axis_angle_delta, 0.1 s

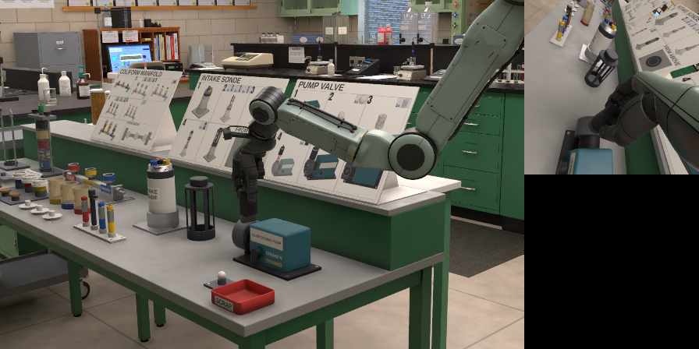R 700 100 161, -1 -1 -100, 84 -55 0, 35, tips 20 29 148, 31 83 150, 7 83 150, -13 50 68. Base. Camera -403 1423 578, 61 -76 -21, -78 -62 -2

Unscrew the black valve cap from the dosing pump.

position: 0.1 -0.1 0.1; rotation: 0.02 -0.02 1.00 18.0; gripper: 2.0; thumb: 0.2 3.0 -0.9; index: -0.2 -1.6 -0.4; middle: 0.0 -1.4 -0.5; ring: 0.0 0.1 -0.1
base: 0.0 0.0 0.0
